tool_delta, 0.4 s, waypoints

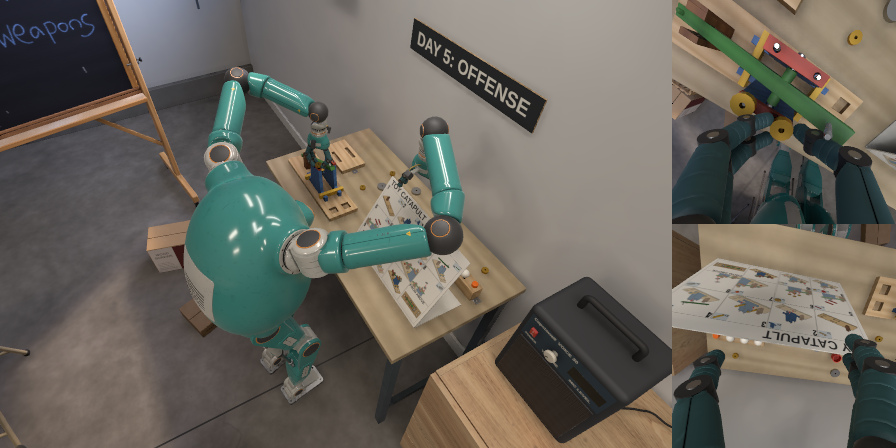R 254 865 887, 0 100 0, -64 0 77, 126, tips 0 -75 146, 12 74 147, -12 74 147. L -73 1024 1225, -3 100 2, 85 3 -52, 20, tips 0 18 145, 12 -19 147, -12 -19 146. Base. Camera 1204, 0 75 66, 100 1 0

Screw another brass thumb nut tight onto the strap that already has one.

R500500500m500500500 L498499502500503585483t500494498i500505498m500503499 B500500500
